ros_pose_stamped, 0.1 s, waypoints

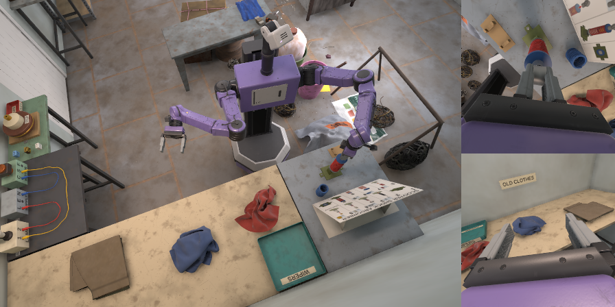R 385 -562 318, 97 -24 -10, -24 -97 4, 94. L 559 286 241, 0 0 -100, 81 -59 0, 20. Base. Camera 995 -277 1488, -41 0 -91, 17 98 -8
right_pose: {position: {x: 0.3853, y: -0.5615, z: 0.3184}, orientation: {x: 0.736, y: -0.078, z: 0.666, w: 0.095}}
right_gripper: {position: 0.0940}
left_pose: {position: {x: 0.5587, y: 0.2859, z: 0.2412}, orientation: {x: 0.891, y: 0.453, z: -0.001, w: 0.002}}
left_gripper: {position: 0.0198}
base: {forward: 0.0000, left: 0.0000, turn_left: 0.000}

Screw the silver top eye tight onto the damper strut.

right_pose: {position: {x: 0.3856, y: -0.5610, z: 0.3187}, orientation: {x: 0.736, y: -0.078, z: 0.666, w: 0.095}}
left_pose: {position: {x: 0.5589, y: 0.2855, z: 0.2417}, orientation: {x: 0.999, y: -0.040, z: 0.004, w: 0.001}}
left_gripper: {position: 0.0000}
base: {forward: -0.0003, left: 0.0000, turn_left: 0.000}
